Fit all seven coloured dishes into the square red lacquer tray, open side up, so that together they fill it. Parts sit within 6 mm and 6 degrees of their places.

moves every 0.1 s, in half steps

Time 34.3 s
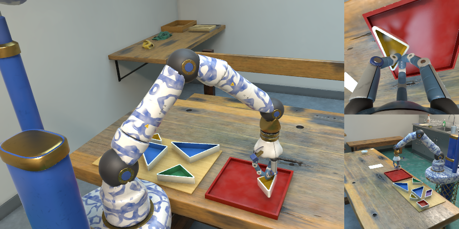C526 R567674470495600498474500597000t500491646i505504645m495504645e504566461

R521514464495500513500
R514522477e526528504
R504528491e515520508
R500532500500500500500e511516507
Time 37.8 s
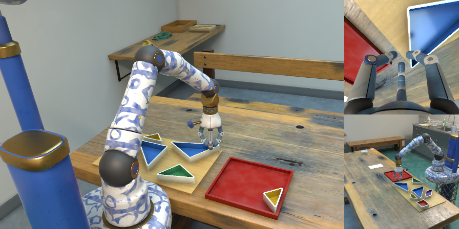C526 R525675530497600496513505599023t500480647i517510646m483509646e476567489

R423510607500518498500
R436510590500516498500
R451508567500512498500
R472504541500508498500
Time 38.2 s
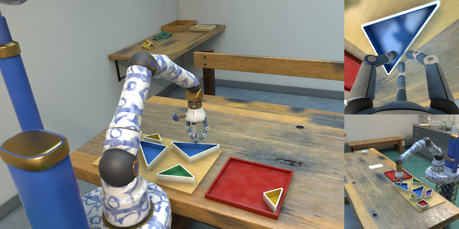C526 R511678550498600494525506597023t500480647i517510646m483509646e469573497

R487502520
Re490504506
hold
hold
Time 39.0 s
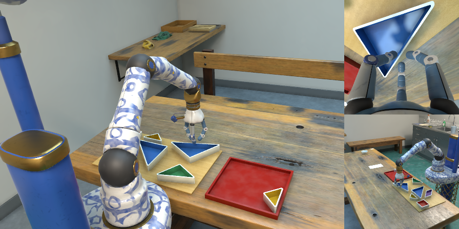C526 R510680552499600495526505596023t500480647i517510646m483509646e468576500

R500528500t500503500i498499500m502499500
R500524500t500505500i496497500m504498500
R500518500t500506500m504498500
R500510500t500506500i496497500m504498500
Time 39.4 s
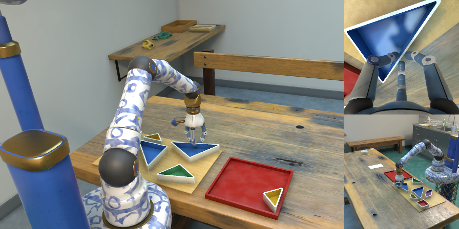C526 R510685552499600495526505596015t500485647i514508646m486508647e468578501

R500504498t500505500i496498500m504498500
R500502498t500501500i496498500m504498500
Ri496498500m504498500
Ri496497500m505497500
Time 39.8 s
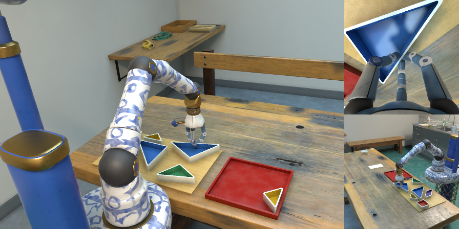C526 R510685552499600495526505596007t500487647i509506647m490506647e468578501

Ri496497500m505497500
Ri495497500m500500499
Rt500507497i492495495m508495495
Rt500520489i478487483m522486483
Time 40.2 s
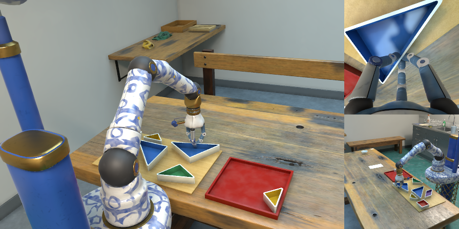C526 R510686552499600495526505596002t500488647i506504647m493504646e468578501

Rt500529480i468480468m533480469
R500498500t500531477i466479463m535479463
Ri466479463
hold
Rm534479464
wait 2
R500496500
R498496500
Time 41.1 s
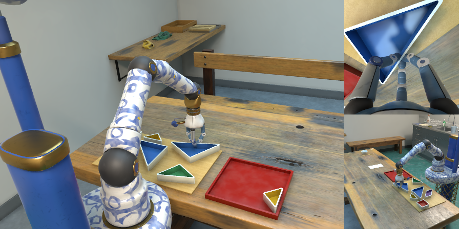C526 R510686552499600495526505596000t500490646i505504646m495504645e468578501

R498496500
hold
hold
R500482500
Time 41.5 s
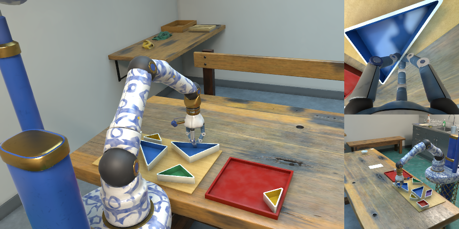C526 R510685552499600495526505596000t500490646i505504646m495504645e468578501

R500464498500502500500
R505444489500512500500
R510434476500528502500
R522444452500554502500
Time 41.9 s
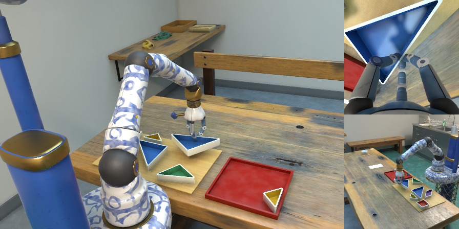C526 R511674549498600496540504592000t500490646i505504646m495504645e467572497

R531462429498580501500
R537480414498596501500
R540488409498604501500
R540494407500606500500e495480478
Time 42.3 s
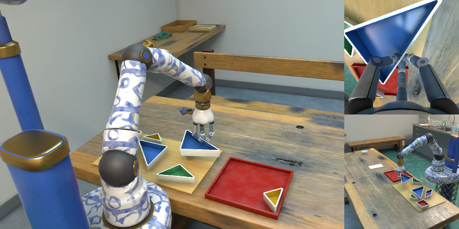C526 R518670533495600498584505553000t500490646i505504646m495504645e467565490

R540494407498606500500
R540496407498606501500
R541496405500608502500
R541498405500606500500
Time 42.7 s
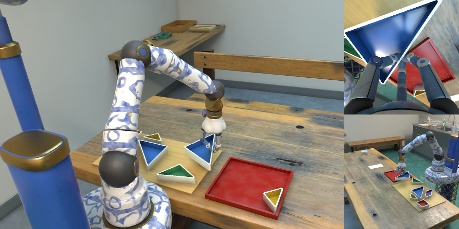C526 R527670511495600503595505469000t500490646i505504646m495504645e467562486

R539500406498606500500
R540502407498606501500e510504502
R540504407500606502500e513508507
R541504405500608500500
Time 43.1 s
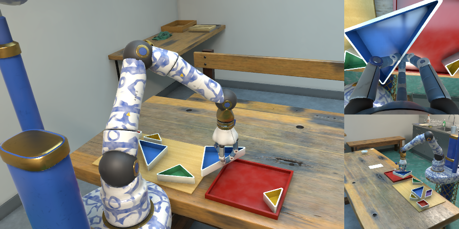C526 R535671492498600505546506412000t500490646i505504646m495504645e469561485

R539506406500606500500
R538508408500604500500
R538508410500600500500
R532508425500586500500
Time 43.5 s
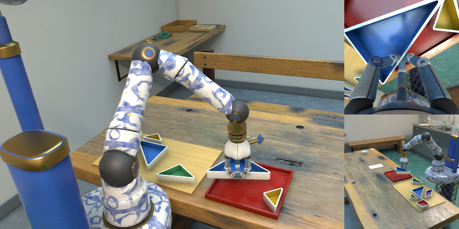C526 R543673473502600505475506403000t500490646i505504646m495504645e475564486

R524506442498566500500
R515502464498542500500e516518512
R508500481500522500500
R503500495
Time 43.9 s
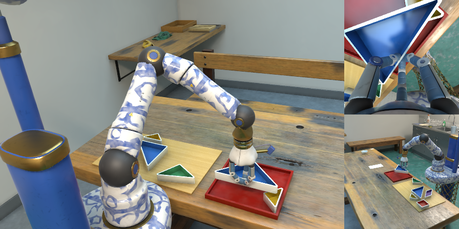C526 R546674466503600504449505414000t500490646i505504646m495504645e479568488

hold
hold
hold
hold
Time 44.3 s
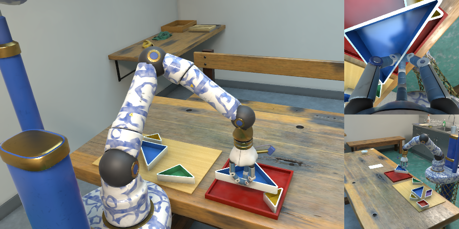C526 R546674466503600504450505414000t500490646i505504646m495504645e480568488

hold
hold
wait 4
R486502482
R473506467500502500500
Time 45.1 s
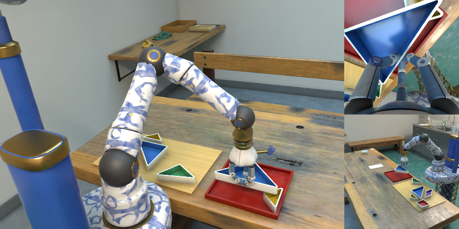C526 R545674465503600504450505414000t500490646i505504646m495504645e479567488

R468510462
R473516467500502500500
R484524480
R494528492
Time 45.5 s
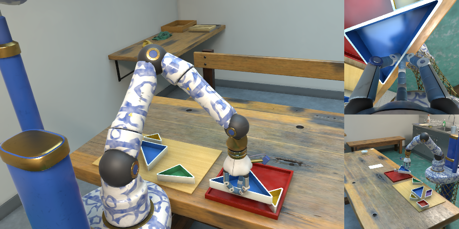C526 R539678459503600504448505414000t500490646i505504646m495504645e480566486

R498530500
R500530500
R500526498
R503522495
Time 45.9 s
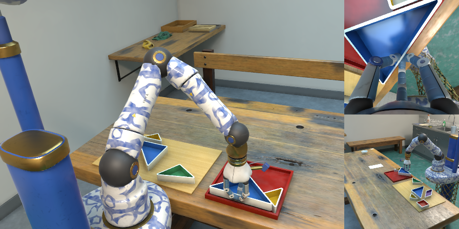C526 R539684458502600504449504414000t500490646i505504646m495504645e484569487

R503514495
R503508495
hold
hold
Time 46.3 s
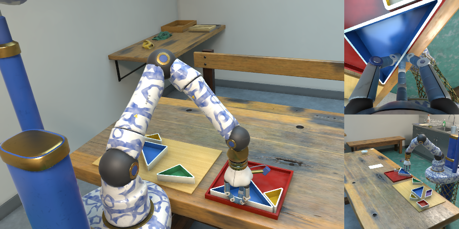C526 R540687457502600504449505414000t500490646i505504646m495504645e486570487

hold
R500502500t500516491i480488485m520488485
Rt500499500i499500500m501500500
R500504500i501500500m499500500
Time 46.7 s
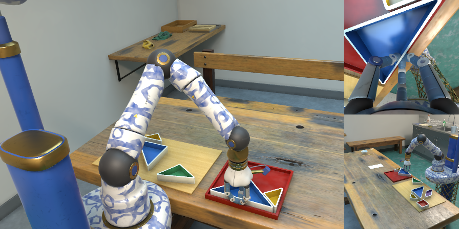C526 R540687457503600504449505414002t500488646i506504646m494504646e486570486

Rt500499500i501501500m499501500
Rt500499499i501501499m499501499
R500502500t500498499i502501499m498501499
Rt500493500i508504500m493503500
R500496500t500493501i508504501m493503501
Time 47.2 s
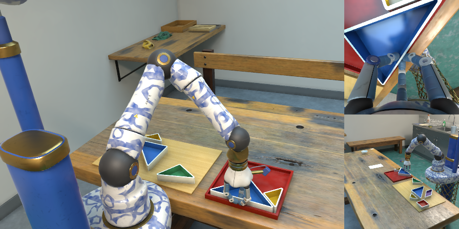C526 R540687457503600504448505414008t500485646i508506645m491506645e486570486

R500480500t500496501i508503502m493503502
R495466505500498500500t500501500m496502501
R483456521500492500500t500502500i502501500e454478504
R466458541498484500500e435474505
